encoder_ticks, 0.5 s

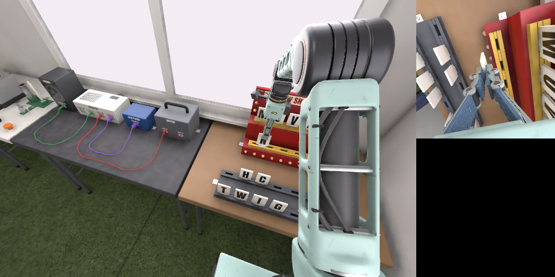R joints -20 41 -13 84 10 56 -86, 585 106 190, 0 -1 -100, 100 0 0, 5. Torso joints 356. Base. Camera -5 161 752, 64 22 -74, 32 -95 0
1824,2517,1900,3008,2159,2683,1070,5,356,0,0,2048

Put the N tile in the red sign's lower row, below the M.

1827,2613,1913,2873,2165,2716,1092,0,357,0,0,2048
